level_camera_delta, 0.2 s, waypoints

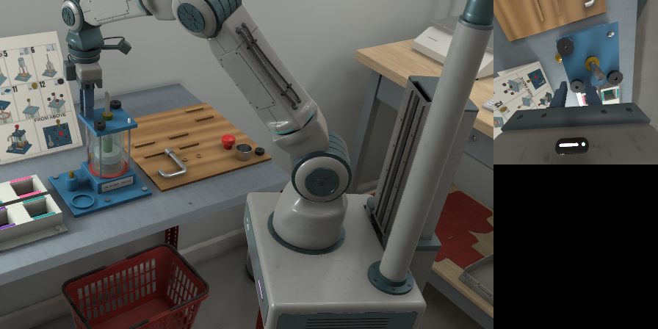R -286 701 1239, 0 100 0, 44 0 -90, 33. Base. Camera 1750, 6 55 83, 99 -12 0

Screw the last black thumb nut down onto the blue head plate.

R501496499500500500506 B500500500
